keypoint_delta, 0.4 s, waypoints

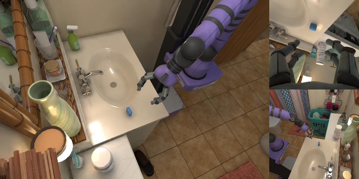R 122 593 327, -48 82 -29, 73 20 -65, 69, tips 18 -45 147, 18 39 147, -18 39 147, -18 -40 147. Camera 1629, 9 86 50, 99 -11 0

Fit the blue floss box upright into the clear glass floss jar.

R462622506490487493448451465t500504500i500501500m500501500r500499500
